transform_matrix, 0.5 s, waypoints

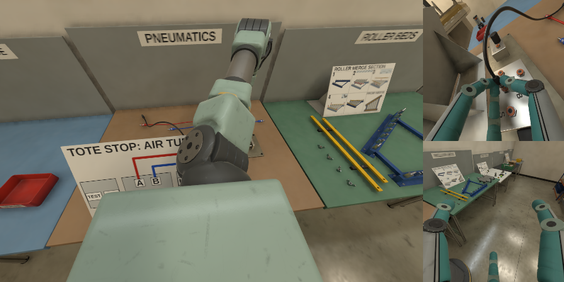R 318 -362 447, 83 43 -35, 28 -87 -40, 142, tips 0 -82 147, 71 41 147, -71 41 147. L -39 492 97, -92 -13 -38, -12 99 -6, 5, tips 0 21 145, 4 -2 147, -6 -1 147. Base. Head 85 49. Camera 29 78 580, 6 65 -76, 100 -9 0
right matrix: 0.477 0.284 0.832 0.318 -0.238 -0.869 0.434 -0.362 0.846 -0.405 -0.347 0.447; gripper: 0.142; thumb: 0.000 -0.082 0.147; index: 0.071 0.041 0.147; middle: -0.071 0.041 0.147
left matrix: -0.381 -0.117 -0.917 -0.039 0.015 0.991 -0.133 0.492 0.924 -0.065 -0.376 0.097; gripper: 0.005; thumb: 0.000 0.021 0.145; index: 0.004 -0.002 0.147; middle: -0.006 -0.001 0.147
base: 0.000 0.000 0.000
head: 1.483 0.856

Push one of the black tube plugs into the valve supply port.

right matrix: 0.476 0.285 0.832 0.318 -0.238 -0.869 0.434 -0.362 0.847 -0.404 -0.346 0.447
left matrix: -0.381 -0.117 -0.917 -0.039 0.015 0.991 -0.132 0.492 0.924 -0.065 -0.376 0.089; gripper: 0.019; thumb: 0.000 0.003 0.137; index: -0.022 0.013 0.126; middle: 0.022 0.013 0.126
